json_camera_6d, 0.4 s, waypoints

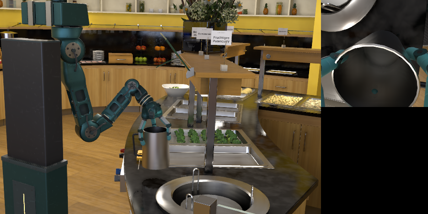R -18 134 1737, 18 97 17, -87 8 48, 105, tips 0 -59 152, 58 34 153, -49 28 153. Camera 1568, 3 -98 -21
{"arm": {"position": [-0.018, 0.134, 1.737], "rotation": [-0.452, 0.233, -0.861, -0.874, 0.078, 0.479], "gripper": 0.105, "thumb": [0.000, -0.059, 0.152], "index": [0.058, 0.034, 0.153], "middle": [-0.049, 0.028, 0.153]}}

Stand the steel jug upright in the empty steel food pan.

{"arm": {"position": [0.050, 0.111, 1.867], "rotation": [-0.278, 0.249, -0.928, -0.943, 0.110, 0.313], "gripper": 0.091, "thumb": [0.000, -0.025, 0.148], "index": [0.004, 0.007, 0.140], "middle": [0.001, 0.005, 0.134]}}
